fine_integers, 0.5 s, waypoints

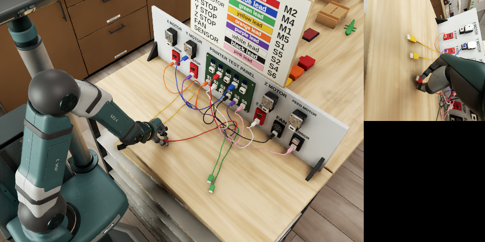R 3 459 14, 36 33 -87, -66 75 1, 5, tips 13 30 125, 16 56 124, 6 45 65. Base. Camera 557 29 1009, -45 42 -78, 69 73 -1
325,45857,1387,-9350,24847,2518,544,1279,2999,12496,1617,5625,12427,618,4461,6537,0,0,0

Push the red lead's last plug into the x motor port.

-20,46817,964,-5502,28918,614,0,1679,3799,12296,1630,5738,12413,622,4352,6684,-11,0,4
